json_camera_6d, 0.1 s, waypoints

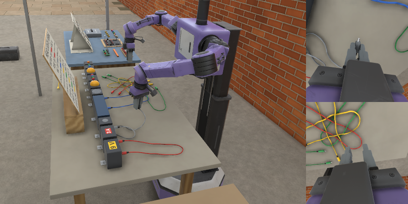R -160 -289 1835, -5 88 47, -31 -46 83, 30. L -82 20 1408, -16 80 58, 77 -28 58, 11. Base. Camera 1569, 5 -88 -47
{"right": {"position": [-0.160, -0.289, 1.835], "rotation": [-0.950, 0.100, -0.295, -0.307, -0.464, 0.831], "gripper": 0.030}, "left": {"position": [-0.082, 0.020, 1.408], "rotation": [-0.623, -0.537, 0.568, 0.766, -0.276, 0.580], "gripper": 0.011}, "base": [0.000, 0.000, 0.000]}

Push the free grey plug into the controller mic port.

{"right": {"position": [-0.160, -0.289, 1.835], "rotation": [-0.950, 0.097, -0.296, -0.306, -0.462, 0.832], "gripper": 0.030}, "left": {"position": [-0.106, 0.023, 1.402], "rotation": [-0.829, -0.434, 0.354, 0.525, -0.384, 0.760], "gripper": 0.000}, "base": [0.000, 0.000, 0.000]}
